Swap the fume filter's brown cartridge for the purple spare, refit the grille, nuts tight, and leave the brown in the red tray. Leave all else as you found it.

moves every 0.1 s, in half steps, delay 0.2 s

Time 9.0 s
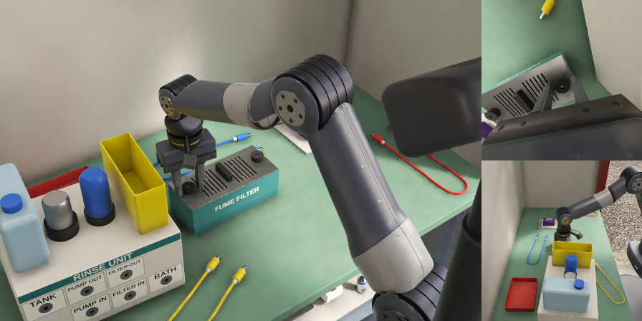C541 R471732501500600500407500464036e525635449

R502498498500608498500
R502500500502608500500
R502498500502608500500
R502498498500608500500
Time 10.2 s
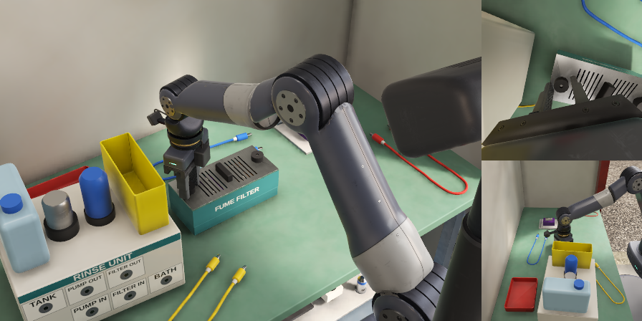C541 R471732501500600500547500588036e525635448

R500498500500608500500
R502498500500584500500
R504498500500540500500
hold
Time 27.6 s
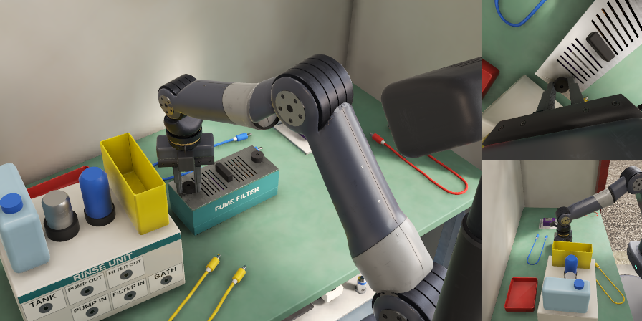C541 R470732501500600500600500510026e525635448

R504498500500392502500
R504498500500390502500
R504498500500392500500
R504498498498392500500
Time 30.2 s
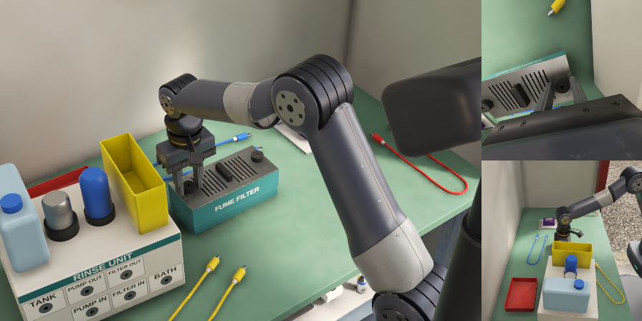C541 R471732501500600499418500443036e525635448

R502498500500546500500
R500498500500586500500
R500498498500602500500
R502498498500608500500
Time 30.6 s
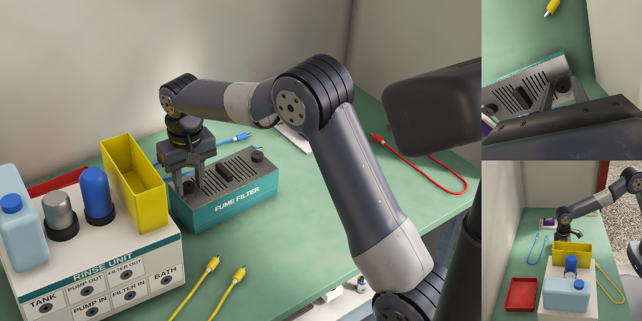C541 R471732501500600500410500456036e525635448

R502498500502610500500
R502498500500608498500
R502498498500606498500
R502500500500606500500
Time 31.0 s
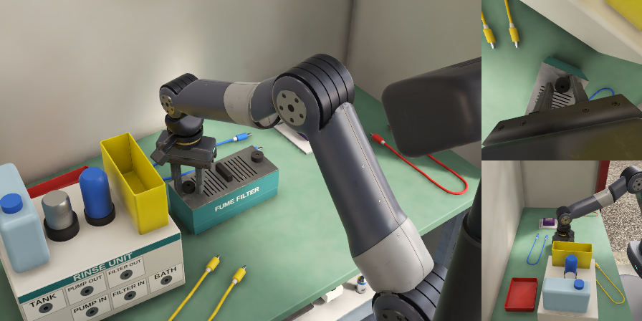C541 R471732501500600500406500534036e525634448

R502500500500608500500
R502498498500608500500
R502498498500606500500
R502498500500606500500
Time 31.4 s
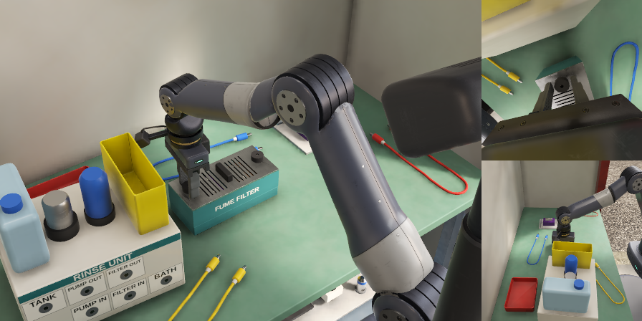C541 R471732501500600500460500592036e525635449

R502498500500608498500
R502498498500608498500
R502498498502608500500
R502498500502606500500
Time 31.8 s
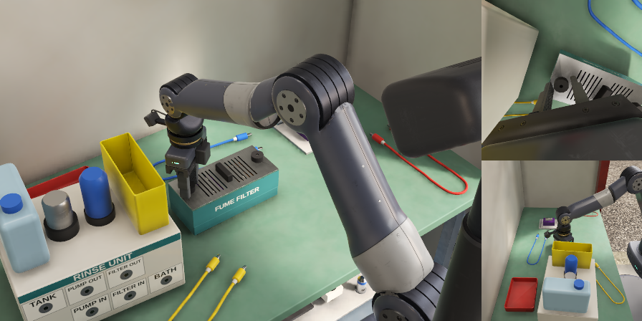C541 R471732501500600500539500592036e525635448

R502498500500608500500
R502500500500602500500
R502500500500564500500
R502498498500522500500
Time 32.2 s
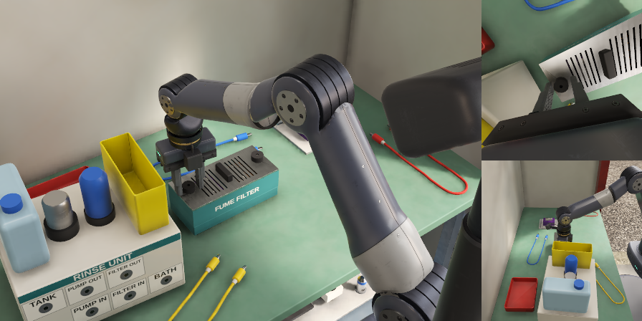C541 R471732501500600500593500536036e525634448

hold
hold
R500500500500500500464
hold
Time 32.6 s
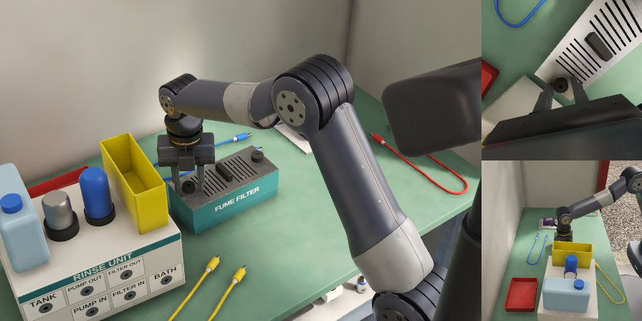C541 R471732501500600500600500508036e525634448

hold
hold
R504498498500492502500
R504498498500454502500
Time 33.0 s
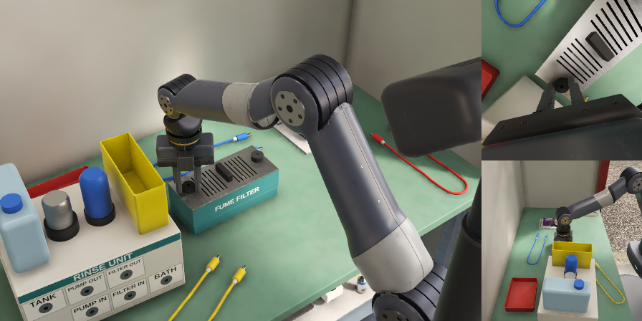C541 R470732501500600500600500508027e525635448

R504498498500414500500
R504498498500394500500
R504498498500392500500
R504498498500390500500
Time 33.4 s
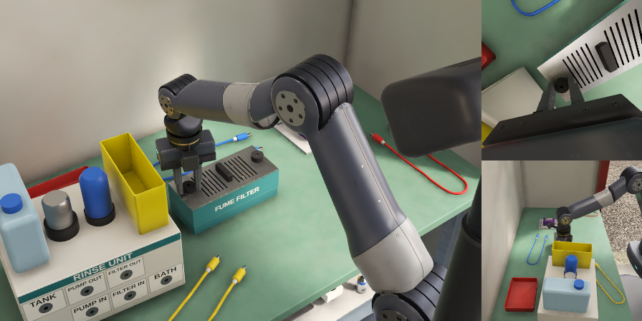C541 R470732501500600500592500540027e525635448

R504498498498392500500
R504498498498392500500
R504498498498390502500
R504498498498390500500
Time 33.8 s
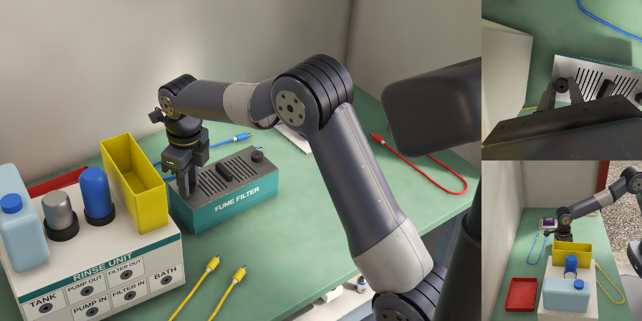C541 R470732501500600501535499594027e525635448

R504498498498390500500
R504498498498390500500
R504498498498390500500
R504498498498390500500
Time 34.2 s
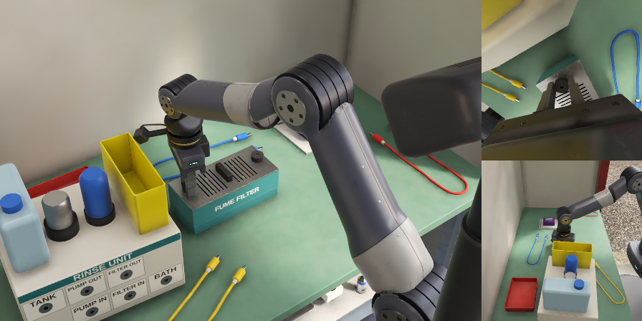C541 R470732501500600501455499590027e525634448

R504498498498394500500
R504498498498394500500
R504498498500392500500
R504498498500390500500
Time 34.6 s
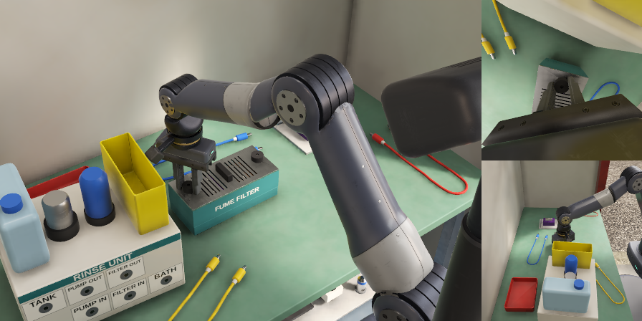C541 R470732501499600500404499529027e525634448

R504498498500400498500
R504498498500438500500
R504498498500476500500
hold
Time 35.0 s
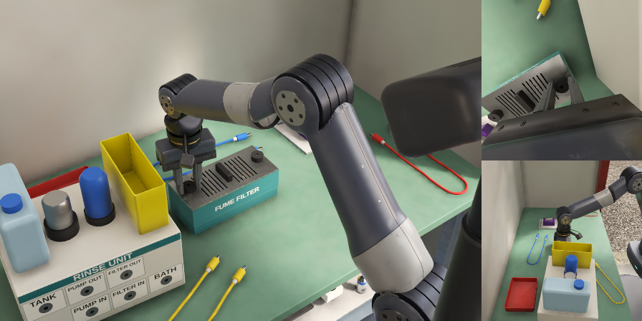C541 R470732501500600500412500452027e525635448

hold
R504498498500502498510
R504498498500502498509
R502498498500500500500
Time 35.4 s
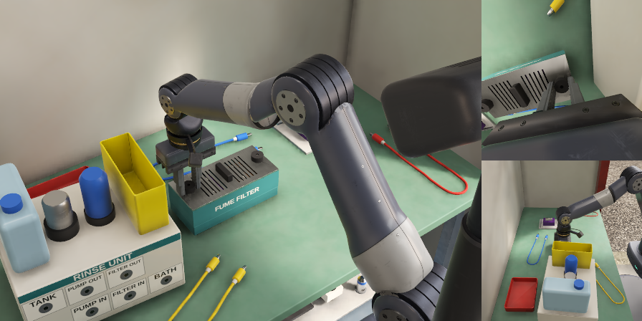C541 R470732501500600500418500443027e525634448

R502498500
R502498500500508500500
R502498500500546500500
R502498500500586500500
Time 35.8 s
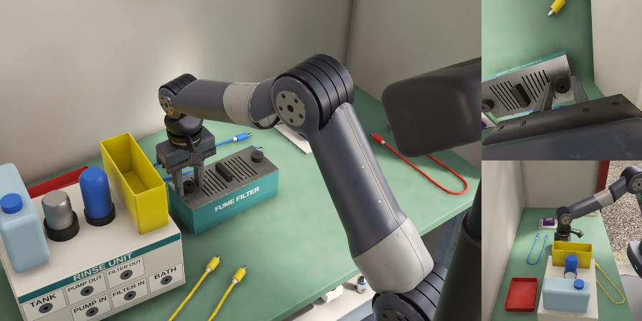C541 R471732501500600500417500444036e525635448

R502498500500604500500
R500498498500608500500
R500498498500608500500
R502498500502608500500
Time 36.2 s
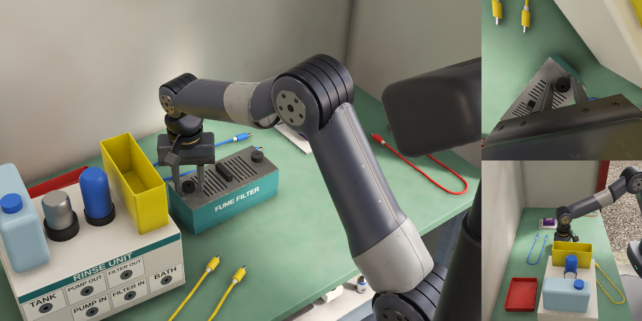C541 R471732501500600500400500504036e525635448

R502498500502608500500
R502498498500608500500
R502500498500608500500
R502500500500608500500
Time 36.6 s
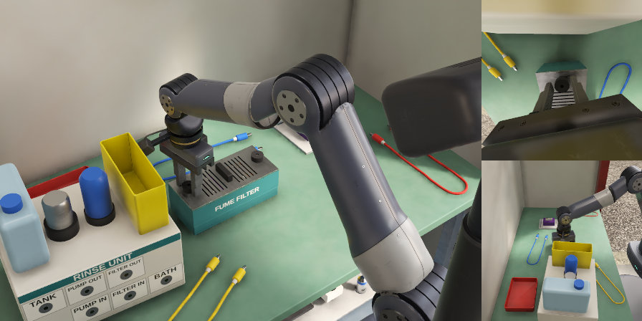C541 R471732501500600500434500575036e525634448

R502498500500606500500
R502498500500608500500
R502498498500608500500
R502498498500608500500
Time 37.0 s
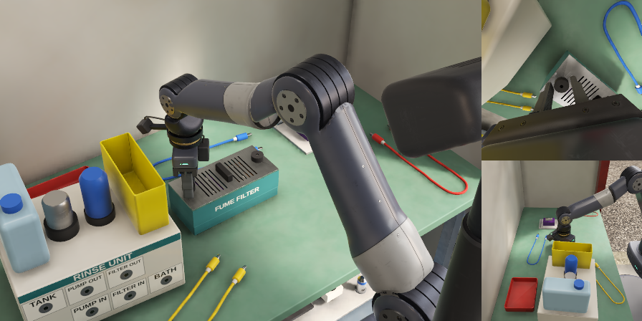C541 R471732501500600500509500600036e525634448

R502498498500606500500
R502498500500608500500
R502498500500608500500
R502498500500600500500
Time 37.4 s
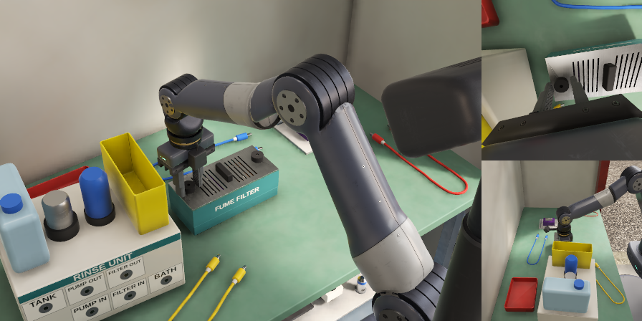C541 R471732501500600500579500561036e525634448

R502498498500562500500
R502500498500522500500
hold
hold
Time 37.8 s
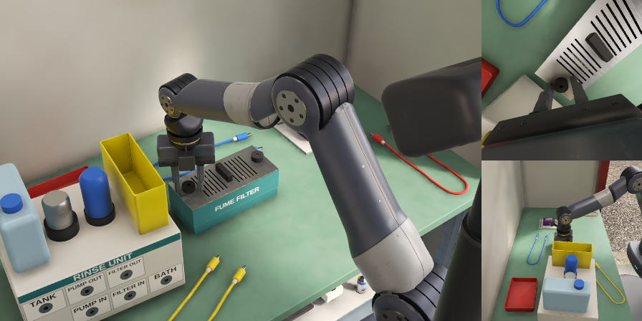C541 R471732501500600500600500508036e525634448

R502498500500500500464
hold
hold
hold
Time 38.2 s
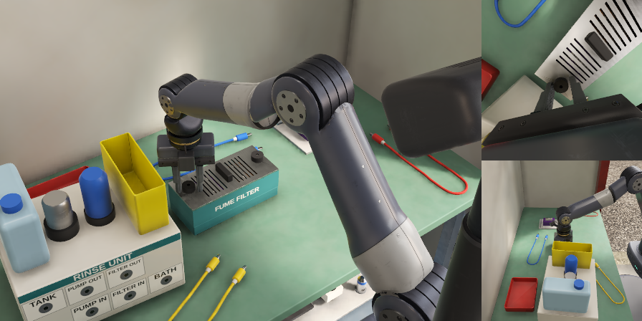C541 R471732501500600500600500507028e525634448

R504498500500492500500
R504498500500454500500
R504498500500414500500
R504498500500394500500
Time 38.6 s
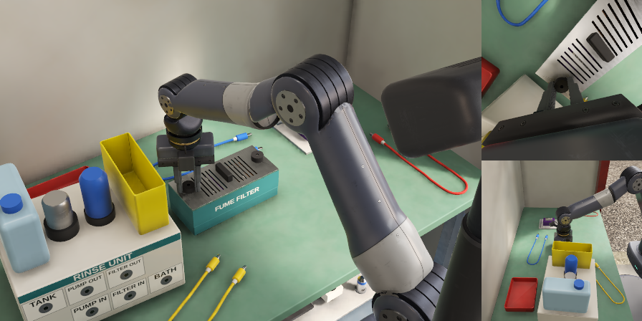C541 R470732501500600500599500514025e525634448

R504498498500390500500
R504498498500392500500
R504498498498392500500
R504498498498390500500
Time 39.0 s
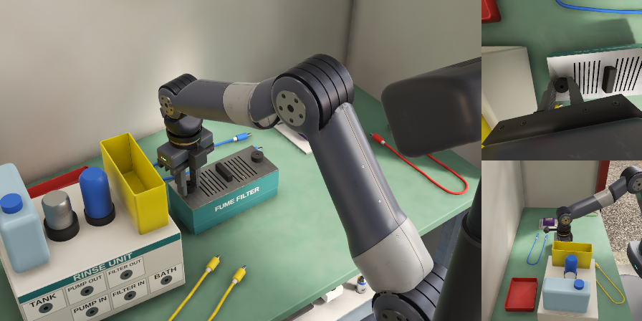C541 R470732501500600501561500579025e525634448

R504498498498392500500
R504498498498390500500
R504498498498390502500
R504498498498390500500
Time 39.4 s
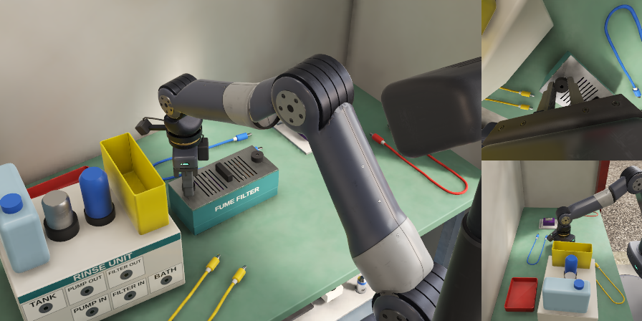C541 R470732501500600501485499599025e525634448

R504498498498392500500
R504498498498392500500
R504498498498394500500
R504498498498390500500
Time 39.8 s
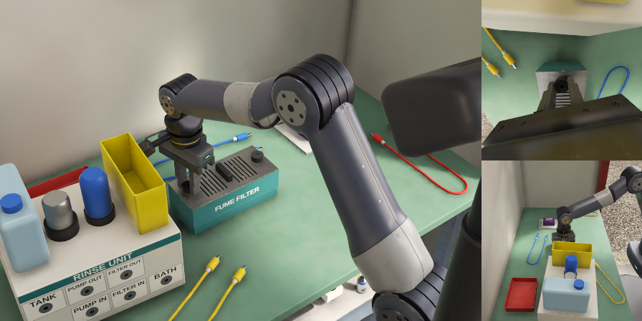C541 R470732501500600501417499556025e525634448

R504498498498392500500
R504498498498392500500
R504498498498400498500
R504498498500438498500
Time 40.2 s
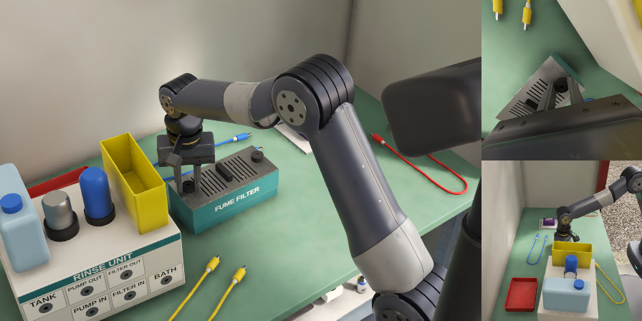C541 R470732501499600500402500478025e525634448

R504498498500478500500
hold
hold
R504498498498500498511
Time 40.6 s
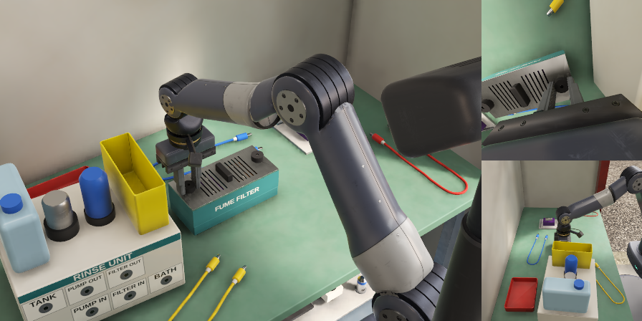C541 R470732501500600500418500443025e525634448

hold
R502498500500500500500
R502498500
R502498498500508500500
R502498498500544500500
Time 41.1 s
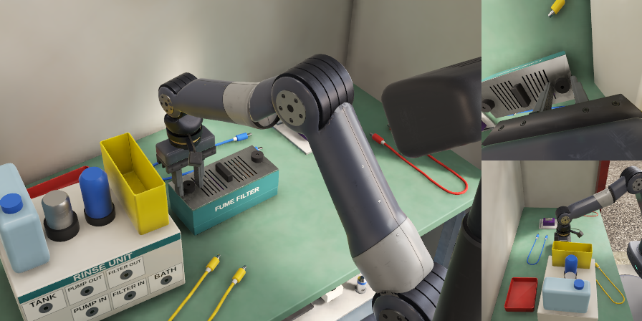C541 R471731501500600500418500443036e525635448

R500498500502582500500
R502498500502602500500
R502498500500606500500
R502498500500604500500
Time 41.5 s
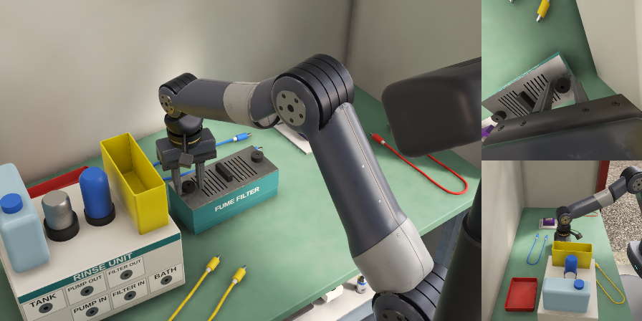C541 R471731501500600500404500472036e525634448

R502500498500604500500
R502500498500604500500
R502498500500598500500
R502498500500562500500
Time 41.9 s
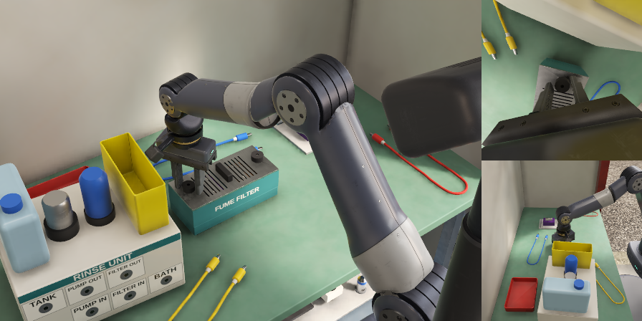C541 R471732501500600500412500548036e525634448

R502498498500522500500
hold
hold
R502498500500498500464
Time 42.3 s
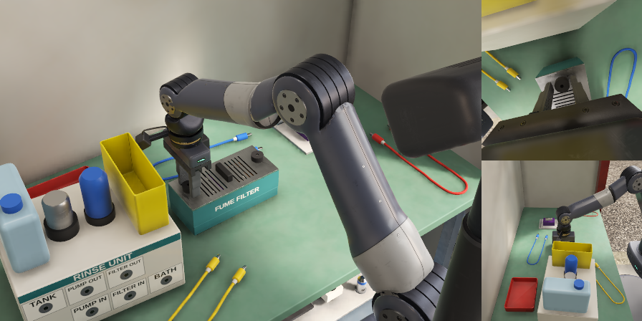C541 R471731501500600500444500583036e526634448

hold
hold
hold
R502498498500494500500
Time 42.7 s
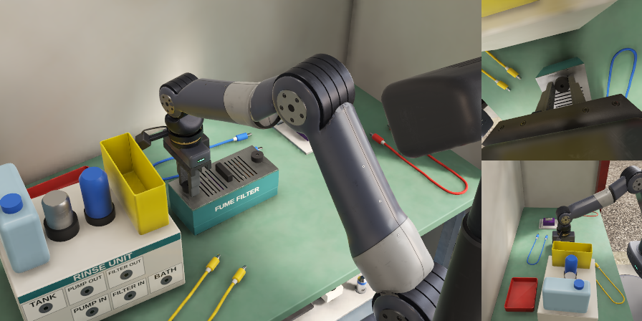C541 R471731501500600500443500582026e525634448

R502498498500460500500
R502496498500424500500
R502496498500408500500
R502494496500406500500
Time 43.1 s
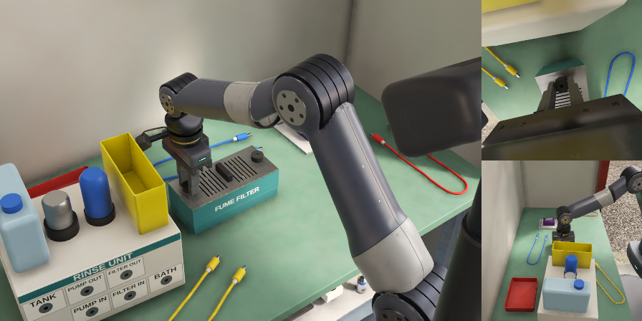C541 R471731501500600500433500575025e525634448

R502494498500404500500
R504496498498412500500
R502496498498444500500
R502496498500480500500
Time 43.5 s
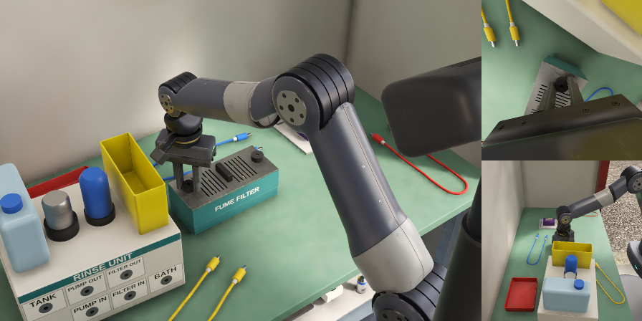C541 R471731501500600500401500514025e525634448

hold
hold
R508476496500504500500
R514456491500512500500
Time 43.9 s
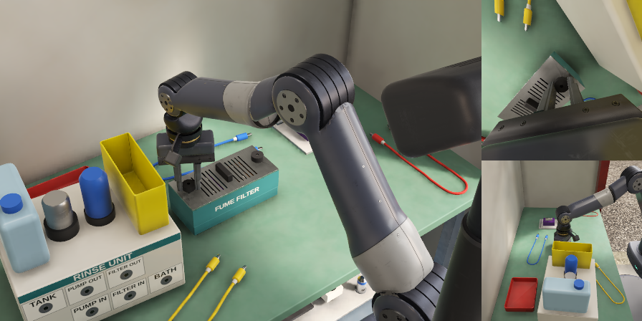C541 R470731501500600500401500489025e525634448

R537462480498522500500
R553482473500532500500
R564494469500538500500
R568498467500538500500
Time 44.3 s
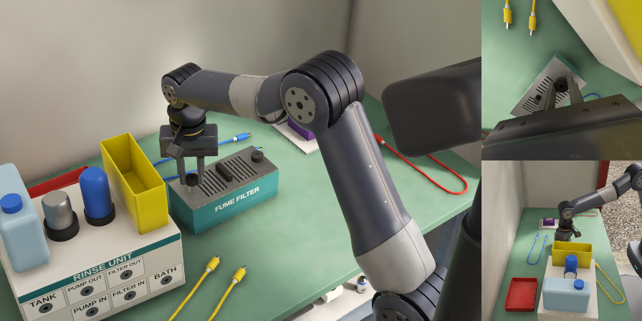C541 R474725499500600500400500498025e529630445

R568500465500536500500
R568502465500538500500
R564512467498538498500
R560528471498538498500
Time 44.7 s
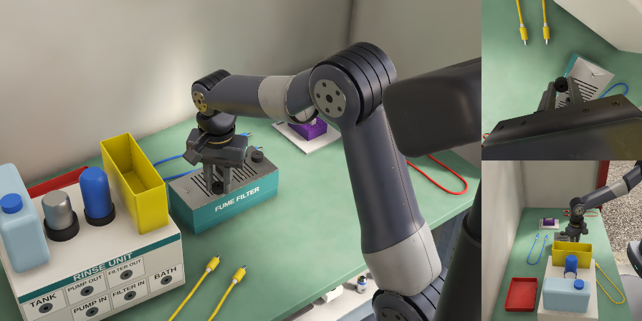C541 R488724492500600500403499526025e539623438

R543548478500536500500
R527562487500536500500
R512568495500536498500
R504568498500538500500
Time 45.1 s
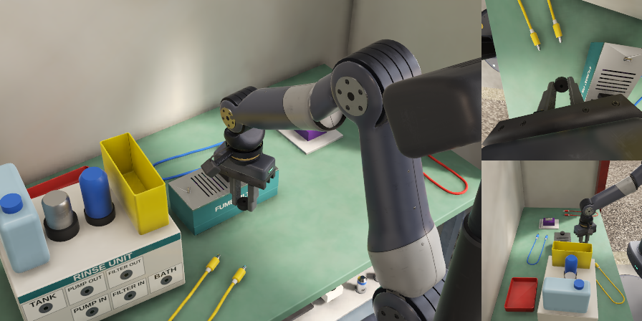C541 R500730486500600500415500552025e544620435

R500558498502538500500
R502546500502536500500
R502534500500536500500
R500524500500536500500
